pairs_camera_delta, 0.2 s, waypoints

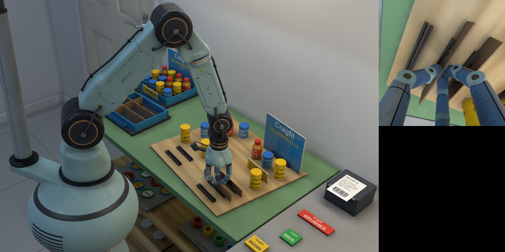R 97 188 1562, 1 83 55, 85 -30 43, 1, tips 0 -9 147, 6 5 146, -6 5 146. Base. Camera 1064, 0 -83 -55

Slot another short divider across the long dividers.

position x=-5 y=-38 z=-17 rotation rx=-0.1 ry=+0.0 rz=-0.2 thumb thumb_x=+0 thumb_y=+13 thumb_z=-7 index index_x=-11 index_y=-10 index_z=-8 middle middle_x=+11 middle_y=-10 middle_z=-8 | base forward=+1 left=+1 turn_left=+0.0
